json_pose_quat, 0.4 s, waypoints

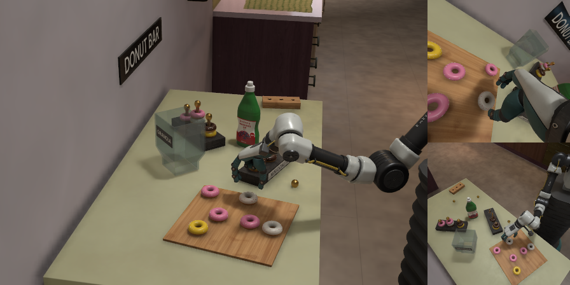R 568 -303 78, 1 -2 -100, 73 -68 2, 62, tips 15 8 124, 24 85 125, 6 86 125, -10 41 66, -21 39 59. Base. Camera 930 1124 935, -16 -88 -45, -99 17 1
{"arm": {"position": [0.568, -0.303, 0.078], "rotation": [0.009, 0.917, 0.398, 0.001], "gripper": 0.062, "thumb": [0.015, 0.008, 0.124], "index": [0.024, 0.085, 0.125], "middle": [0.006, 0.086, 0.125], "ring": [-0.010, 0.041, 0.066], "little": [-0.021, 0.039, 0.059]}, "base": [0.000, 0.000, 0.000]}

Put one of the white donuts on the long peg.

{"arm": {"position": [0.570, -0.301, 0.051], "rotation": [0.008, 0.917, 0.398, 0.003], "gripper": 0.063, "thumb": [0.015, 0.007, 0.124], "middle": [0.006, 0.086, 0.126], "little": [-0.021, 0.039, 0.060]}}
